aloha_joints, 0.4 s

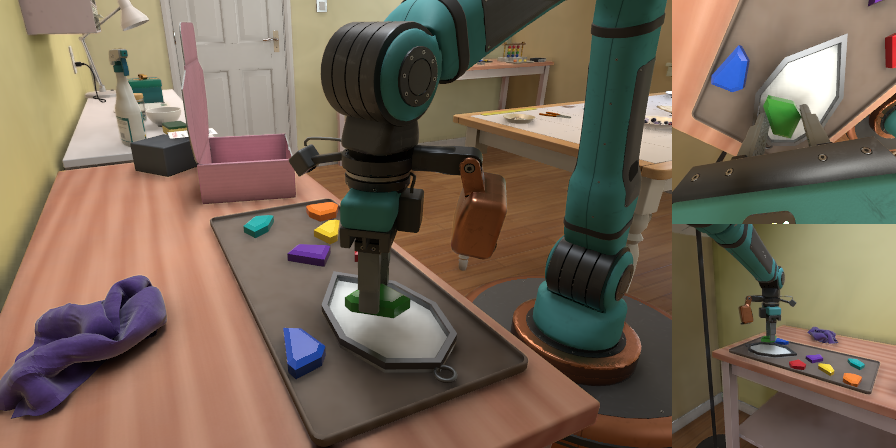R joints 6 6 103 0 71 -123, 703 -67 62, 0 -1 -100, -89 -46 0, 44. Camera 1039 199 326, -66 -63 -40, -69 73 -1
[0.102, 0.110, 1.797, -0.005, 1.232, -2.150, 0.40]

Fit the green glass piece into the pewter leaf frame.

[0.031, 0.114, 1.814, 0.003, 1.207, -2.354, 0.35]
